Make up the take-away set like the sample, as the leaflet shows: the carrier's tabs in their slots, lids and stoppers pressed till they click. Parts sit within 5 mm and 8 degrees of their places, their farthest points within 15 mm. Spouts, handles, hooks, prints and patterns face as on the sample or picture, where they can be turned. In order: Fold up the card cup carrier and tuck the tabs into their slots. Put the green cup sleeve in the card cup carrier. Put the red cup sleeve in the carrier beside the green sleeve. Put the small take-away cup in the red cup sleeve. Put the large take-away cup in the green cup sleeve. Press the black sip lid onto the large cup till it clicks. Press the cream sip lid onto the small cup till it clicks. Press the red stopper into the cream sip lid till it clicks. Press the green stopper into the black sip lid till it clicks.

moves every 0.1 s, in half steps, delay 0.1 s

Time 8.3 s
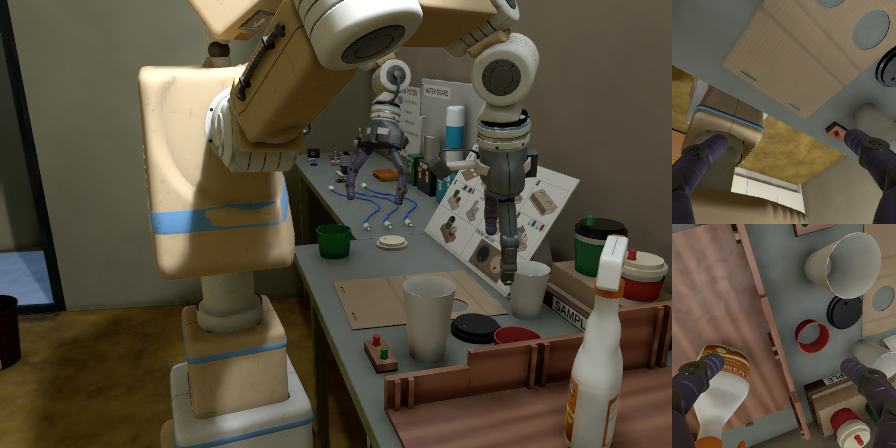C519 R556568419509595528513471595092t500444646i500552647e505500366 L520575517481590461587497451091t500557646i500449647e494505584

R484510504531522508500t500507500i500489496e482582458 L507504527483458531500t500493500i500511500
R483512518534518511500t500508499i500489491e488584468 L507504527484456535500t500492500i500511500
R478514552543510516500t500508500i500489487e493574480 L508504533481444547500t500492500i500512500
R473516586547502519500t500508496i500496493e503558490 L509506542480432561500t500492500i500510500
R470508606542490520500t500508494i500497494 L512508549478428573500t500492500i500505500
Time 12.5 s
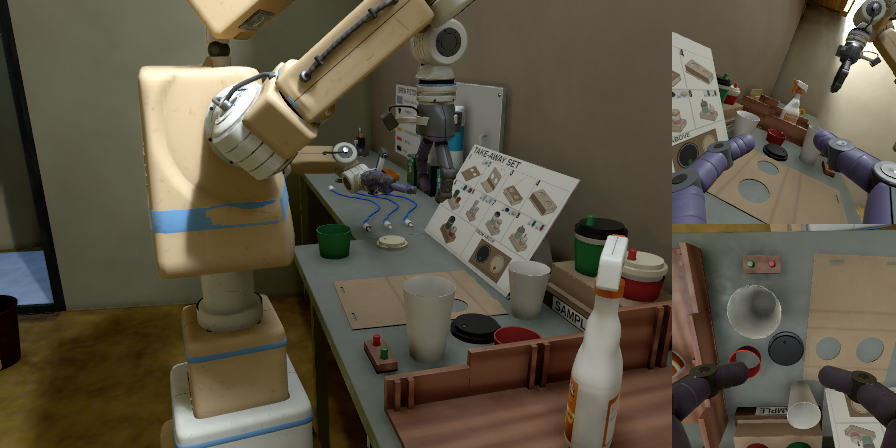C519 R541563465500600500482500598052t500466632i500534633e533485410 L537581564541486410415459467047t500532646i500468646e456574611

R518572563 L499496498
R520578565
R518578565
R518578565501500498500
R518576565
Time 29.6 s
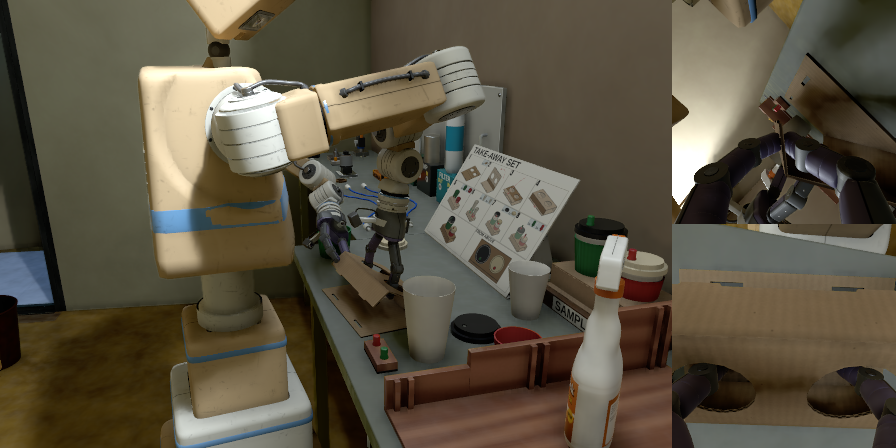C519 R521617498483598493464500593087t500448645i500551646e543520457 L501610519513532406561572533000t500505645i500492646e451565619

R489540493 L499498498501500498500
R495526495 L497500497504502493500
R499518498 L495502497508504486500
Rt500501501 L491504494516506473500
R499514496 L488506493521508460500
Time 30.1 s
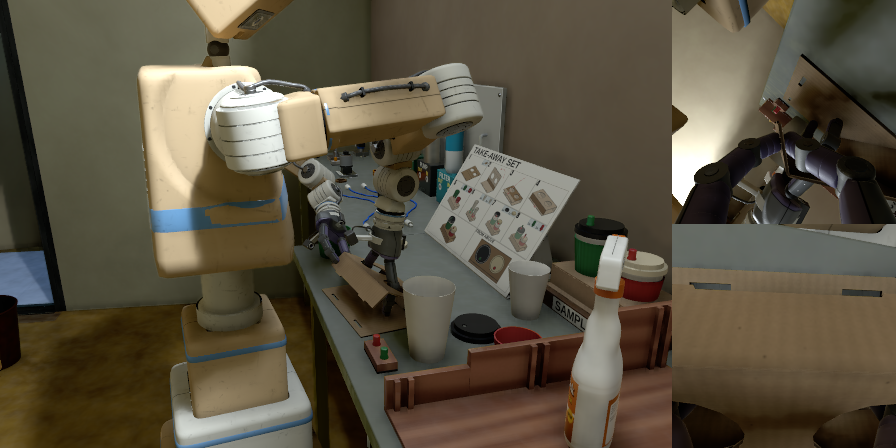C519 R520623498483598494464499593086t500447645i500550645e543524458 L501611519515535408569563535000t500505645i500492646e451565619

Ri500501502 L486506492529508448500
R499514496501500498500i500502502 L484508490532510442500
R499514496501500496500t500502501 L482510489535510439500
R499514496502500494500i500502502 L482512489537510440500
R499516496502500492500t500503501 L482512489537508440500e478514498
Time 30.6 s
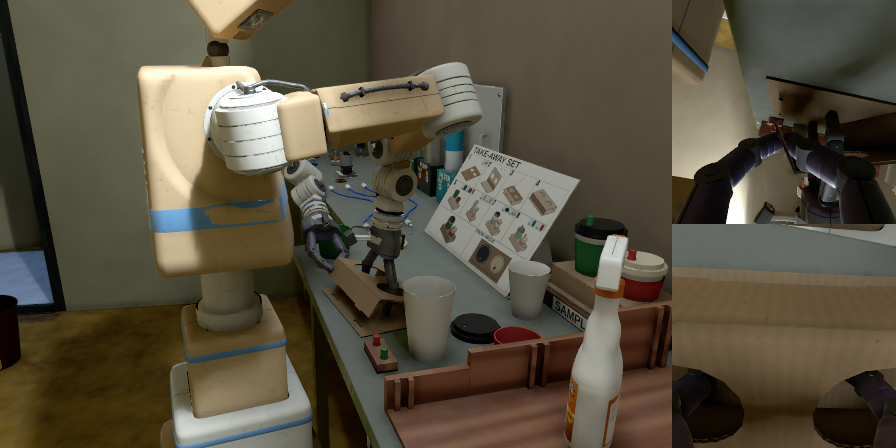C519 R519623498486599495464500593086t500447646i500550646e543524458 L498615518529549418591512540000t500506646i500492646e447565620

R499516496503502490500i500503502 L482514489537506440500e471524494
R499514496503500488500 L484514490535504445500e462534488
R499514496503500488500 L486512490532502451500e457540484
R501516496503502488500t500503501i500504502 L489508493522500463500e463532484
R499516496503502490500 L491504494517500476500
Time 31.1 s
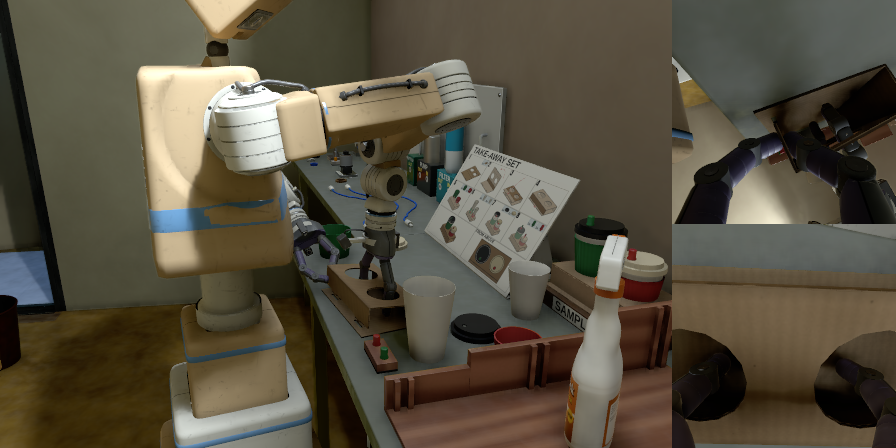C519 R519623498495600499464499593087t500448646i500551646e543523458 L495619517550552431586462534000t500506646i500492646e438573617

R501516496502502492500
R501516496500502494500t500503501
R501516496499502496500t500503500
Ri500502501
R501516498499502498500t500503500
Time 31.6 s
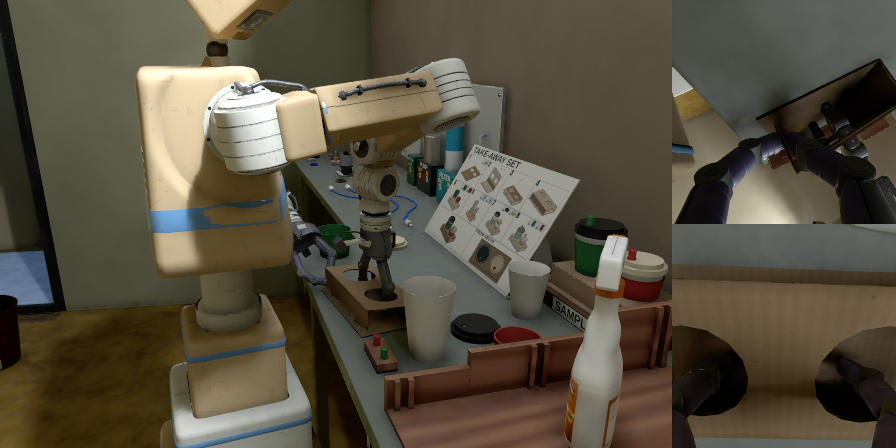C519 R519623498499600501464499593087t500448646i500552647e543523459 L495620517552551432585458533000t500506646i500492646e437574616

Ri500501501
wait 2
L499498496
L501502496504500501500
Rt500504500i500501501 L501504496
L501504496501502502500
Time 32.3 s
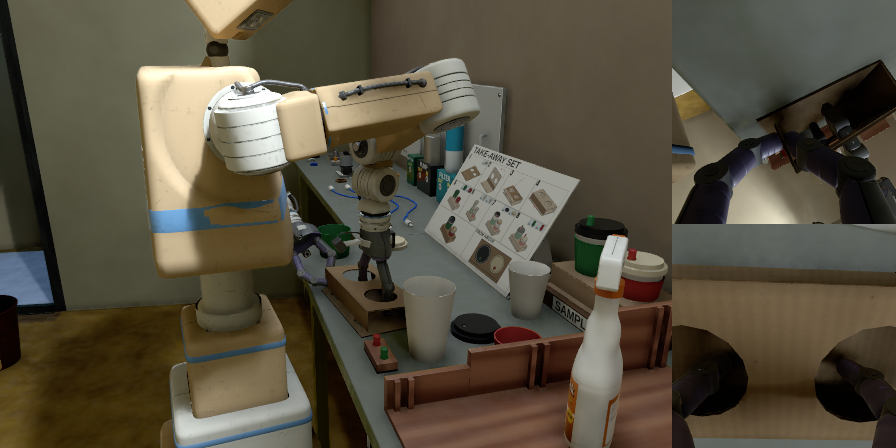C519 R519623498500600501464499593087t500448646i500551647e543523459 L495620517552552432585459533000t500506646i500492646e437574616

Rt500504501 L501502496502502501500
Ri500500501 L503502497
hold
L504502499
Rt500505501
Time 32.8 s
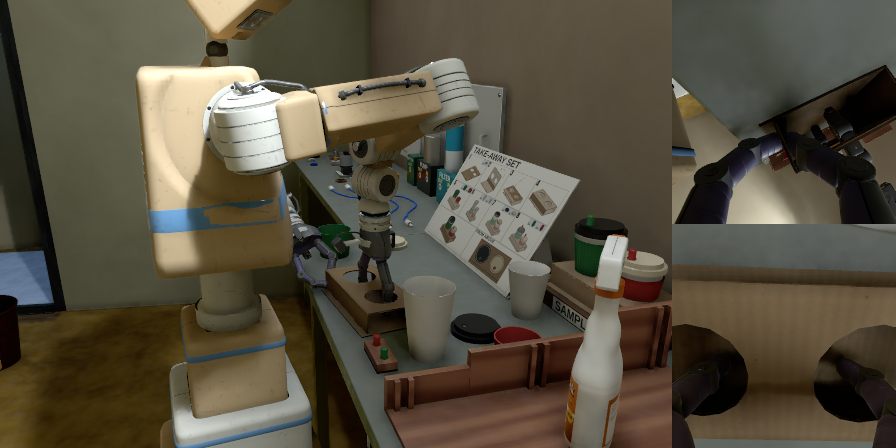C519 R519623498500600500464499593087t500448646i500551646e542523459 L495621517551552431585460533000t500506646i500492646e438574616

Ri500500502 L506502500
L503502497
L503504497
L501508496
Rt500505500 L501510496
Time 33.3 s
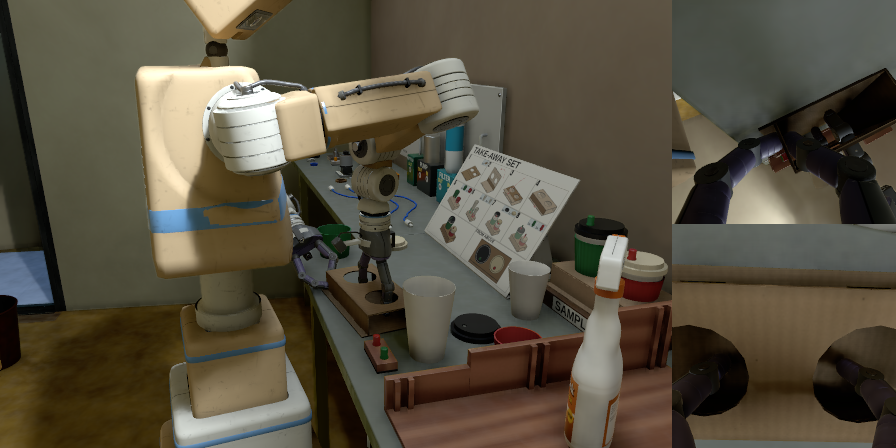C519 R519623498500600501464499593087t500448646i500551647e542523459 L495622517551552431585459533000t500506646i500492646e438574616

hold
hold
Rt500506500 L501502498
Ri500499501 L499496498
L499494496
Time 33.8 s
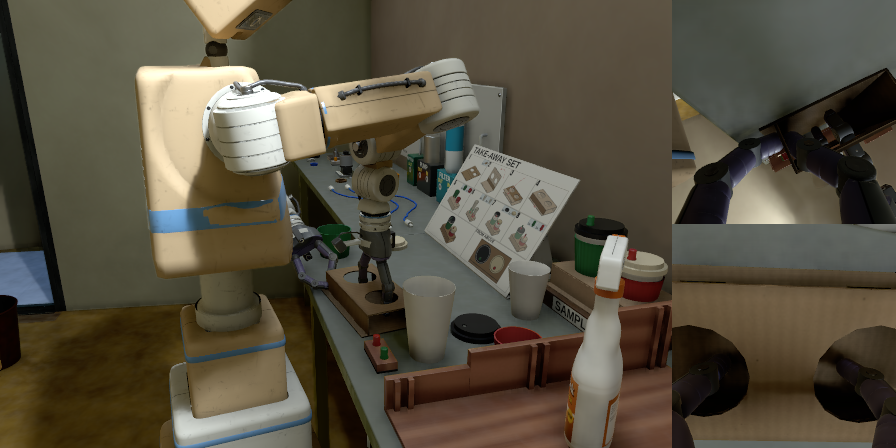C519 R519623498499600501464499593087t500448646i500552647e543523459 L495622517551552432585459533000t500506646i500492646e438574616

hold
hold
Rt500506501
hold
Ri500498502
hold
Rt500506501
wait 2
R501514496i500497502
R501506496
R501492498i500497501
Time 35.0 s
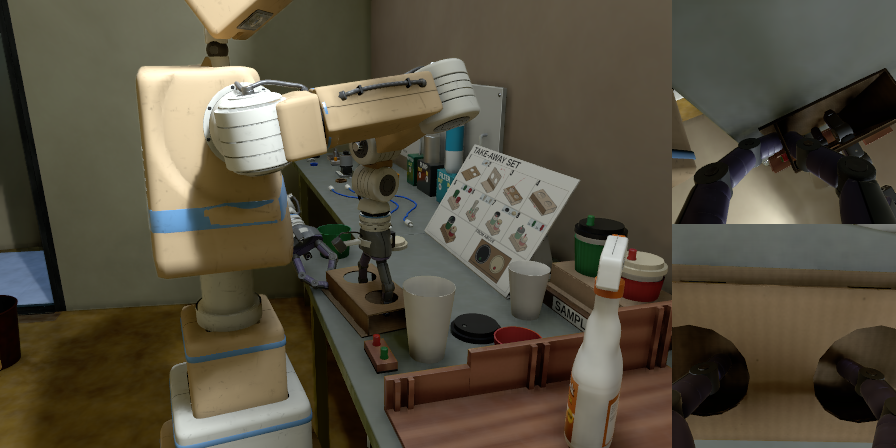C519 R519623498500600501464499593087t500449646i500552647e543523459 L495622517551552432585459533000t500506646i500492646e438574616

R501466498t500504500i500498500
R501438498t500502500i500494500
R499412498t500504499i500490499e493434486
R499400498t500495499i500502499e491426481 L498500499
R499398498e488426476
